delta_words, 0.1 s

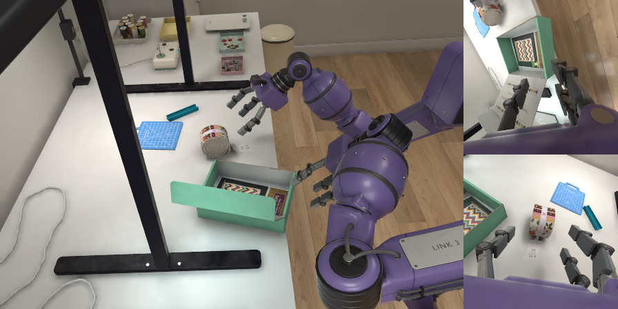R -20 780 1045, -72 69 -7, -13 -4 99, 103. L 147 742 709, -58 79 20, 77 61 -18, 54. Camera 896, -4 66 75, 100 6 0

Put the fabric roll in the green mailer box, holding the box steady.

R left 13 up 2 away 1 tipnear 2 cw 1 tipright 2 L right 2 down 16 away 6 tipnear 2 tipleft 2
